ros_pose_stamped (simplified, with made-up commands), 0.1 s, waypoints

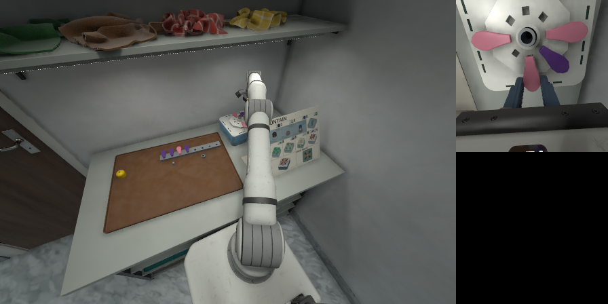R 717 -358 135, -1 0 -100, 100 5 -1, 27. Base. Camera -4 117 706, 61 -28 -74, -41 -91 0
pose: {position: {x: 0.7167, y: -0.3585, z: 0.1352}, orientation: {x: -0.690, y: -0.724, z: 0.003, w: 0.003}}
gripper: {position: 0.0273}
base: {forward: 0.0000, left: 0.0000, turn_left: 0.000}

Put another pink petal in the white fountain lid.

pose: {position: {x: 0.7175, y: -0.3586, z: 0.1212}, orientation: {x: -0.690, y: -0.724, z: 0.003, w: 0.003}}
gripper: {position: 0.0003}
base: {forward: -0.0004, left: 0.0000, turn_left: 0.000}
